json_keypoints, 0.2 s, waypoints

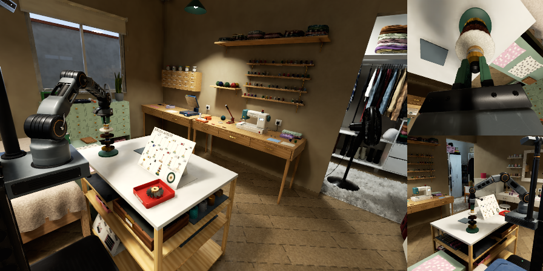R 454 393 1043, 1 0 -100, -70 71 0, 19. Base. Camera -70 -1037 1428, 72 62 -31, 67 -74 8
{"arm": {"points": [452.6, 392.6, 1163.2, 467.3, 379.0, 1043.3, 439.8, 406.6, 1043.1]}, "base": [0.0, 0.0, 0.000]}

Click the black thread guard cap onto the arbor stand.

{"arm": {"points": [453.7, 392.8, 1166.0, 474.6, 371.7, 1046.2, 433.9, 412.9, 1045.9]}, "base": [0.0, 0.1, 0.000]}
